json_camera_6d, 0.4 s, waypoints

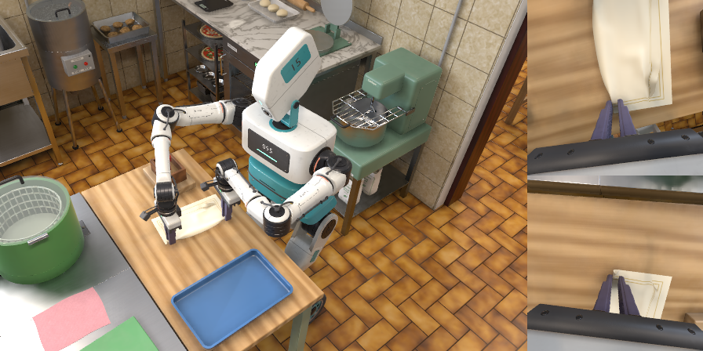R -343 234 1756, -6 69 72, -52 -64 57, 14. L -144 155 1849, -6 70 71, -52 -63 58, 14. Base. Camera 2266, 4 -72 -69
{"right": {"position": [-0.343, 0.234, 1.756], "rotation": [-0.852, 0.338, -0.400, -0.520, -0.635, 0.571], "gripper": 0.014}, "left": {"position": [-0.144, 0.155, 1.849], "rotation": [-0.853, 0.335, -0.400, -0.518, -0.632, 0.577], "gripper": 0.014}, "base": [0.000, 0.000, 0.000]}

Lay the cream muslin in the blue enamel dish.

{"right": {"position": [-0.346, 0.232, 1.761], "rotation": [-0.852, 0.338, -0.400, -0.520, -0.635, 0.571], "gripper": 0.005}, "left": {"position": [-0.147, 0.153, 1.854], "rotation": [-0.853, 0.334, -0.400, -0.518, -0.633, 0.576], "gripper": 0.006}, "base": [0.000, 0.000, 0.000]}
